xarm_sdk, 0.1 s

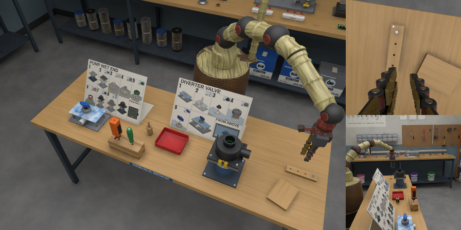R 747 329 193, 0 -2 -100, 98 -21 0, 22. Base. Camera 1516 -243 1259, -69 -4 -72, -4 100 -2
arm.set_servo_cartesian([746.7, 328.5, 192.6, -179.9, 0.9, 77.9])
arm.set_gripper_position(144)
base.move(0.0, 0.0, 0.0)

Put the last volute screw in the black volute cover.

arm.set_servo_cartesian([748.0, 372.5, 160.0, -180.2, 0.7, 72.7])
